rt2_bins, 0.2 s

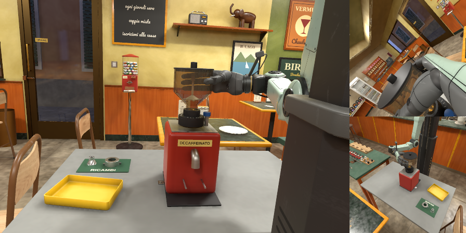R 475 242 378, -54 83 -9, 84 55 0, 115, tips 19 -17 145, 27 129 147, 5 129 148, -17 128 144. Camera -325 216 418, 97 11 -21, 12 -99 5

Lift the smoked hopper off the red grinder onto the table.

0 127 128 140 128 128 128 8 128 128 128 128 128 128 128 128 128 129 129 128
